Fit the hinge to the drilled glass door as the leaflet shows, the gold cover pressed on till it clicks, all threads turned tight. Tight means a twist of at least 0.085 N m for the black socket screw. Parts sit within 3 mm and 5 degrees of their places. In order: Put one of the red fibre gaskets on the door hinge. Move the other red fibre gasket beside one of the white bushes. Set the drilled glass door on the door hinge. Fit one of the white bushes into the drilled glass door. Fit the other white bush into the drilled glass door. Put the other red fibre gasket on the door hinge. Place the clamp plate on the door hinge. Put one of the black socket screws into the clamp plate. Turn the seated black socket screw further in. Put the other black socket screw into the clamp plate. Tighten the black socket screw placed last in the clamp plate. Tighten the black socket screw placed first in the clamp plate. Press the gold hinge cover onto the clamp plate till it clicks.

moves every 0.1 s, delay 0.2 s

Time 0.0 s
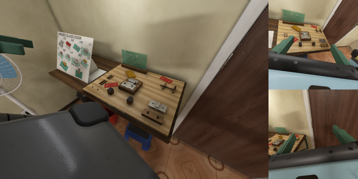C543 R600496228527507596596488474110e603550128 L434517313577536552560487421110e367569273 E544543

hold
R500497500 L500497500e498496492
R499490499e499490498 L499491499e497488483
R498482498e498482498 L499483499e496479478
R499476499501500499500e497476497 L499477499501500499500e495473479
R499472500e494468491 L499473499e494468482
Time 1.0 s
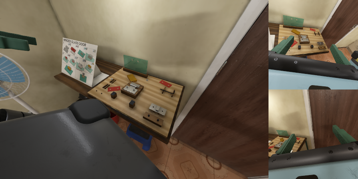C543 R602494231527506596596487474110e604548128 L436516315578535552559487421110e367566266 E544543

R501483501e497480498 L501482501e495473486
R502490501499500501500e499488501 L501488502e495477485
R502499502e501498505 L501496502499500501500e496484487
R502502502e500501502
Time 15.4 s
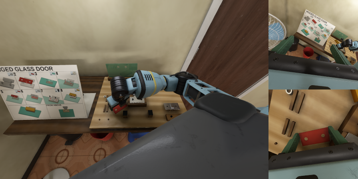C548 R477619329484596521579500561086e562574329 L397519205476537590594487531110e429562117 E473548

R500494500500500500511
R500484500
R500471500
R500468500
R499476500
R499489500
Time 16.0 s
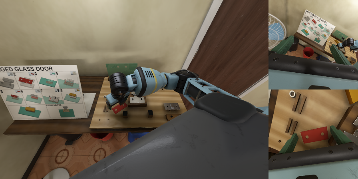C548 R477613328484596521579500561097e561571330 L397518205476537590594487531110e429562117 E473548

hold
hold
hold
R500510499
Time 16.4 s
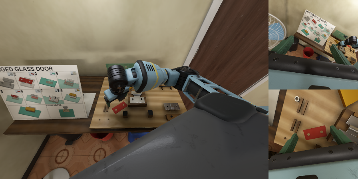C548 R477606329484596521579500561097e560568331 L397519205476537590594487531110e429562117 E473548

R500520499
R501526500e504508497
R501525500
R500521501
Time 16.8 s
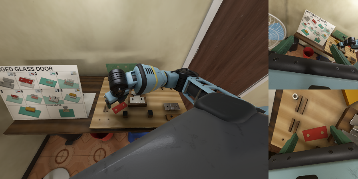C548 R477612328484596521579500561097e561570330 L397519205476537590594487531110e429562117 E473548

R500515500
R500508500
hold
R500504499499500500489
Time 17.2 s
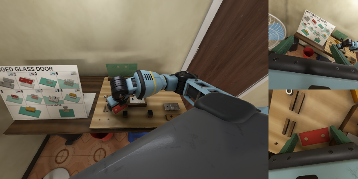C548 R477619329484596521579499561097e562573329 L397519205476537590594487531110e429562117 E473548

hold
hold
hold
hold
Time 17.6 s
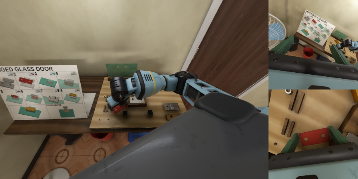C548 R477620329485597521579499561089e561573329 L397519205476537590594487531110e429562117 E473548

hold
R500492500
R501480500
R505468502500503500500
R512465504500507500500
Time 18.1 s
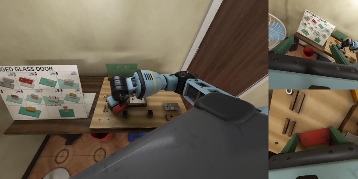C548 R477618328484597521579500561089e562573329 L397519205476537590594487531110e429562117 E473548

R520475507500512500500
R524489508500515500500
R516498506500510499500
R505500502
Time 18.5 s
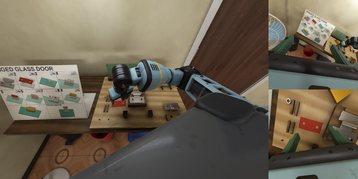C548 R483606331487596523586500550086e564568331 L397519205476537590594487531110e429562117 E473548

R500500500
R500500500500500500500
R500500500
R500499500
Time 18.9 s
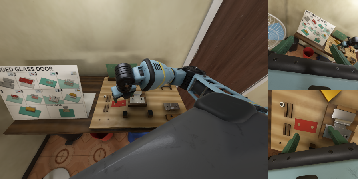C548 R486605332489597524589499545086e567568331 L397519205476537590594487531110e429562117 E473548

R501491501
R503481503500501500516
R514482514501505500500
R528491527502509500500
R538498536503512500500
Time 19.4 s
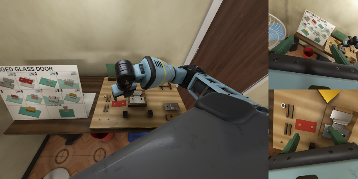C548 R487601332489596524590500545090e567566332 L397519205476537590594487531110e429562117 E473548

R541502538503513500500
R541503539503513501500
R541503539503513501500
R540503538503513500500
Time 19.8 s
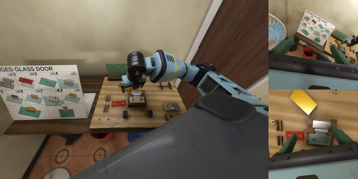C548 R501599346493596529596498529102e581563330 L397519205476537590594487531110e429562117 E473548

R540503539503514500500
R541504539503514500500e525492491
R541504539504513500500
R541503539504513500500
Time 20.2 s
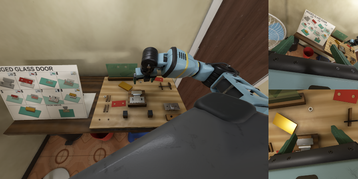C548 R520601363498594534600499509102e595562326 L397519205476537590594487531110e429562117 E473548

R541503538503513501500
R539503537503513501500
R537504535503512500500
R528507526502509500500
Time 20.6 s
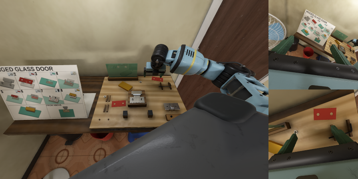C548 R538602379505593538599499489102e603559322 L397519205476537590594487531110e429562117 E473548

R517511516502506500500
R508509507
hold
R500500500
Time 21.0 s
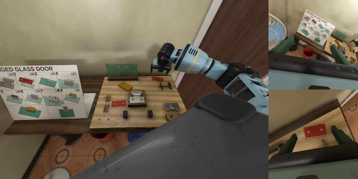C548 R551605391510591539597500475102e605559321 L397519205476537590594487531110e429562117 E473548

hold
hold
R499508501500501500500
R499518503500502500500
R499525503
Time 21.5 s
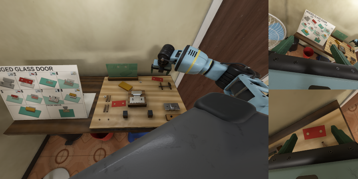C548 R551606391510591540597500475102e605560321 L397519205476537590594487531110e429562117 E473548

R500525501
R500522500
R500516500
R500510499
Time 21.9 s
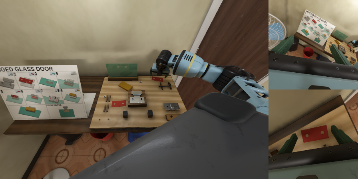C548 R551616392511591540596500473102e604563321 L397519205476537590594487531110e429562117 E473548

hold
R500502500500500500484
hold
hold
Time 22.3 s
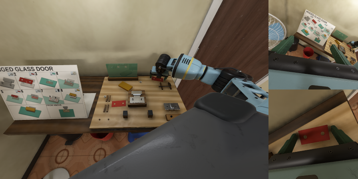C548 R551620392511591540596500473102e604565320 L397519205476537590594487531110e429562117 E473548

hold
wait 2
R500492500
R499481499
R497468496e504486502
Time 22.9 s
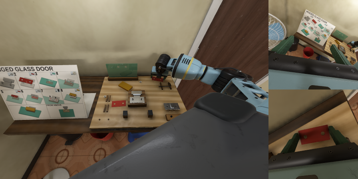C548 R551620392512591540596500473089e604565321 L397519205476537590594487531110e429562117 E473548

R492464488500498500500
R482474476500496500500
R473489465500495500500
R469498460499495500500
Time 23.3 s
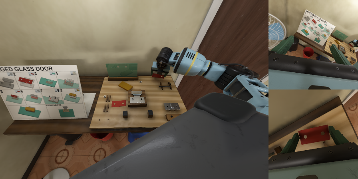C548 R550608390511591540597500474089e605560321 L397518205476537590594487531110e429562117 E473548

R469500460499494500500
R468500460500494500500
R469501459500494500500
R469500459499494500500e483505507
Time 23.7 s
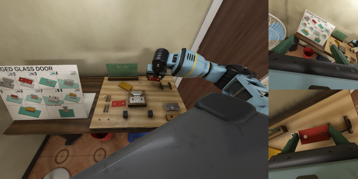C548 R537604374507591541598500482089e604561321 L397518205476537590594487531110e429562117 E473548

R469500460499494500500e480505508
R468500460500494500500e476507509
R468501459500494500500
R470500462500495500500
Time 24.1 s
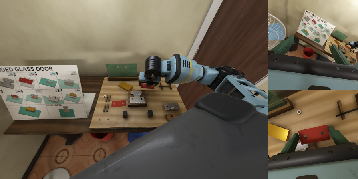C548 R523605356504591541600500491089e597564324 L397519205476537590594487531110e429562117 E473548

R474501466500495500500e472499509
R481505476499496500500e480496507
R488507485499498500500e488501503
R495507493
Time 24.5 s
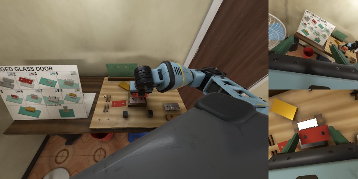C548 R510605340501591542600500499089e585566328 L397518205476537590594487531110e429562117 E473548

hold
hold
hold
hold
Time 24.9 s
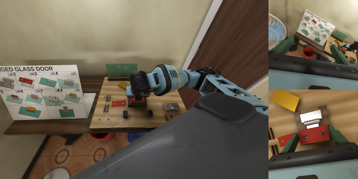C548 R506607336500591542600500501089e581567329 L397519205476537590594487531110e429562117 E473548

R500501500
R500503501
R500505501
R501506500
R501506499
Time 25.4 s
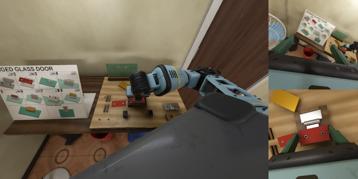C548 R506608336500591542600500501089e582567329 L397519205476537590594487531110e429562117 E473548

R501506499
R500500500500500500500
hold
hold
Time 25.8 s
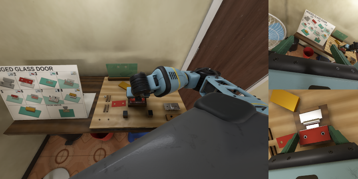C548 R506609336500591542600500501089e582568329 L397519205476537590594487531110e429562117 E473548

hold
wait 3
R501498500
R501497500
R500497500
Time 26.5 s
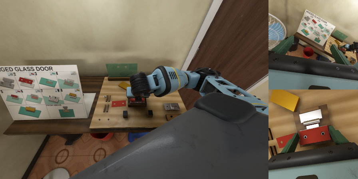C548 R506609336500591542600500501089e582568329 L397519205476537590594487531110e429562117 E473548

hold
hold
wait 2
R500502500
R500503499
